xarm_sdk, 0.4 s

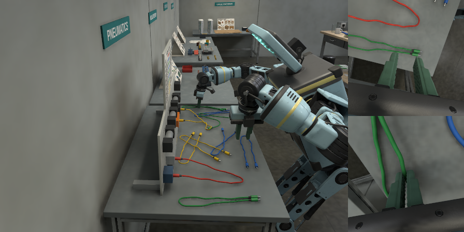R 544 -512 25, 10 -8 -99, 13 99 -7, 5. L 408 416 280, 2 -25 -97, -100 -5 -1, 26. Base. Camera 595 1331 761, 6 -91 -40, -100 -6 -2
right.set_servo_cartesian([544.3, -512.4, 24.8, -176.1, 6.6, 173.0])
right.set_gripper_position(41)
left.set_servo_cartesian([407.8, 415.9, 279.8, -179.5, -14.4, -87.3])
left.set_gripper_position(201)
base.move(0.0, 0.0, 0.0)

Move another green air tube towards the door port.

right.set_servo_cartesian([546.9, -512.2, 17.5, -176.2, 6.4, 173.0])
right.set_gripper_position(0)
left.set_servo_cartesian([407.6, 415.9, 279.7, -179.6, -14.4, -87.3])
